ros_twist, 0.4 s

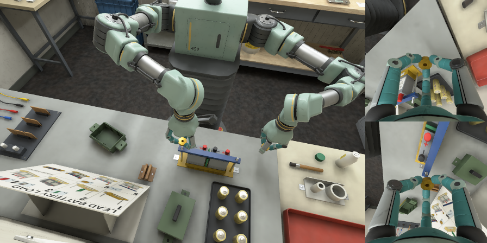R 525 -2 178, 0 0 -100, 98 -20 0, 23, tips 0 -18 146, 18 10 146, -18 11 147. L 438 311 108, 0 -1 -100, 8 100 -1, 22, tips 0 16 146, 16 -10 146, -19 -11 146. Base. Camera 859 58 776, -56 -11 -82, -22 98 2

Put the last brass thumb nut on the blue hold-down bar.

right_twist: {linear: {x: -0.002, y: -0.001, z: -0.001}, angular: {x: 0.00, y: 0.00, z: 0.00}}
right_gripper: {position: 0.008}
right_thumb: {thumb_x: 0.000, thumb_y: 0.000, thumb_z: 0.000}
right_index: {index_x: -0.002, index_y: 0.003, index_z: -0.002}
right_middle: {middle_x: 0.000, middle_y: 0.000, middle_z: 0.000}
left_twist: {linear: {x: 0.110, y: -0.141, z: 0.119}, angular: {x: 0.00, y: 0.01, z: 1.00}}
left_gripper: {position: 0.007}
left_thumb: {thumb_x: 0.000, thumb_y: 0.000, thumb_z: 0.000}
left_index: {index_x: 0.000, index_y: 0.000, index_z: 0.000}
left_middle: {middle_x: 0.000, middle_y: 0.000, middle_z: 0.000}
cmd_vel: {linear: {x: 0.000, y: 0.000}, angular: {z: 0.000}}
